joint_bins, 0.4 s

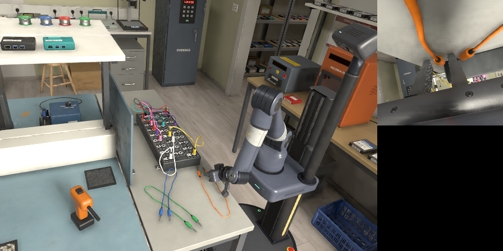R joints -25 47 116 -63 61 -17, 370 -47 15, 11 -81 -58, 99 12 1, 27. Torso joints 472. Base. Camera 997 852 924, -40 -75 -52, -91 41 12

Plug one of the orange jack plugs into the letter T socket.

128 128 128 128 128 128 1 128 128 128 128
